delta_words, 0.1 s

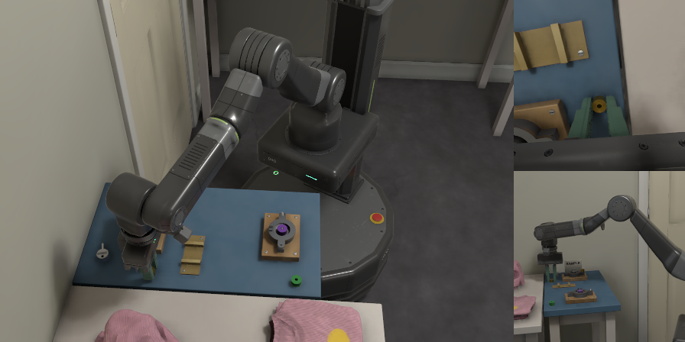R -218 996 672, 0 100 0, -15 0 -99, 17. Base. Camera 1792, 0 72 69, 100 0 0

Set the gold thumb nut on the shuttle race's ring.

R right 1 up 17 away 1 ccw 2 close 6 B500500500
